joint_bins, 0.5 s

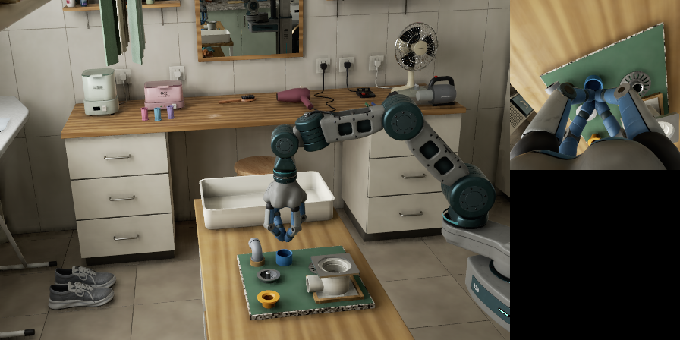R joints 62 -45 35 74 0 71 -123, 577 -287 916, 0 0 -100, -26 97 0, 3, tips 0 -11 155, 11 0 155, 0 11 154, -11 0 154. Torso joints 530. Base. Camera 1031 1135 1675, -24 -90 -36, -96 26 -3

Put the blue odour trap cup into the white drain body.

129 128 132 130 128 122 128 4 128 124 132 133 128 133 128 133 133 123 128 133 128 128 128 128
